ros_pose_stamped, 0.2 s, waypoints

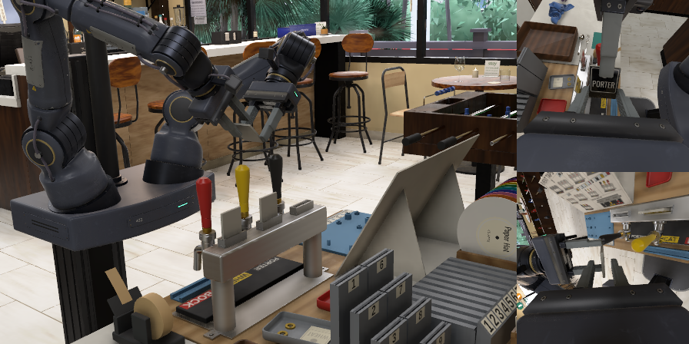R 458 -22 356, -1 71 -71, 1 -71 -71, 30. L 459 21 328, 1 -71 -70, -100 -1 0, 51. Base. Camera 1292 -952 579, -63 74 -25, 77 64 -4
right_pose: {position: {x: 0.4580, y: -0.0219, z: 0.3555}, orientation: {x: -0.924, y: -0.004, z: 0.002, w: 0.383}}
right_gripper: {position: 0.0299}
left_pose: {position: {x: 0.4589, y: 0.0205, z: 0.3284}, orientation: {x: 0.656, y: -0.648, z: 0.274, w: 0.272}}
left_gripper: {position: 0.0509}
base: {forward: 0.0000, left: 0.0000, turn_left: 0.000}

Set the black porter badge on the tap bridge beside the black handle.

right_pose: {position: {x: 0.4579, y: -0.0171, z: 0.3509}, orientation: {x: -0.924, y: -0.004, z: 0.002, w: 0.383}}
left_pose: {position: {x: 0.4586, y: 0.0206, z: 0.3285}, orientation: {x: 0.656, y: -0.648, z: 0.274, w: 0.272}}
left_gripper: {position: 0.0409}
